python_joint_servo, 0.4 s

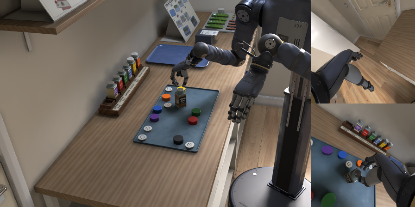R joints -19 18 20 136 -10 -106 61, 305 -439 992, 1 0 -100, 25 -97 0, 24, tips 15 28 124, 24 66 125, 6 67 125, -10 41 66, -21 39 60. L joints 76 29 -63 107 48 -98 64, 565 84 1205, 0 0 -100, -100 0 0, 96, tips 15 12 123, 21 -106 124, 4 -106 125, -13 -107 122, -28 -104 102. Torso joints 847. Base. Camera 1422 618 1882, -56 -63 -54, -71 70 -7
right.servo_j([-0.333, 0.315, 0.346, 2.376, -0.182, -1.842, 1.057])
right.gripper.move(0.024)
right.move_thumb(0.015, 0.028, 0.124)
right.move_index(0.024, 0.066, 0.125)
right.move_middle(0.006, 0.067, 0.125)
right.move_ring(-0.010, 0.041, 0.066)
right.move_little(-0.021, 0.039, 0.060)
left.servo_j([1.330, 0.508, -1.106, 1.864, 0.837, -1.717, 1.116])
left.gripper.move(0.096)
left.move_thumb(0.015, 0.012, 0.123)
left.move_index(0.021, -0.106, 0.124)
left.move_middle(0.004, -0.106, 0.125)
left.move_ring(-0.013, -0.107, 0.122)
left.move_little(-0.028, -0.104, 0.102)
torso.move(0.847)
base.move(0.000, 0.000, 0.000)

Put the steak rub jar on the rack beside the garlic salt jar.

right.servo_j([-0.359, 0.293, 0.331, 2.334, -0.202, -1.773, 1.079])
right.gripper.move(0.049)
right.move_thumb(0.015, 0.015, 0.124)
right.move_index(0.024, 0.078, 0.125)
right.move_middle(0.006, 0.079, 0.125)
